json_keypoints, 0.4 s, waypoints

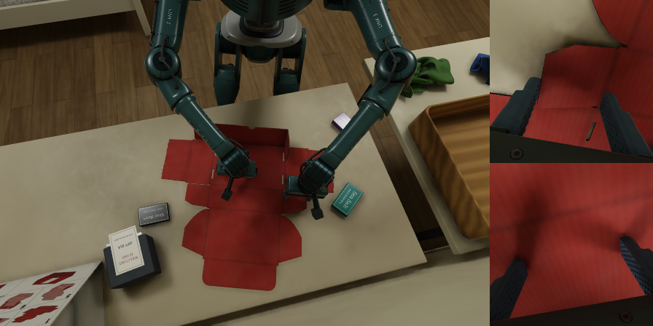R 506 -39 17, -23 0 -97, 0 -100 0, 95. L 576 157 38, 0 -6 -100, 1 -100 6, 61. Base. Camera 832 0 896, -38 -2 -92, -8 100 1
{"right": {"points": [533.3, -38.8, 133.4, 506.2, 18.5, 16.5, 506.2, -96.3, 16.5]}, "left": {"points": [575.3, 163.6, 157.6, 575.9, 115.9, 40.2, 575.4, 197.1, 35.4]}, "base": [0.0, 0.0, 0.000]}

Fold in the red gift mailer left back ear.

{"right": {"points": [531.6, -39.2, 118.1, 503.4, 17.9, 1.3, 503.5, -97.1, 1.6]}, "left": {"points": [577.5, 188.1, 160.7, 577.1, 125.8, 50.6, 577.1, 204.7, 35.3]}, "base": [-0.1, -0.1, 0.000]}
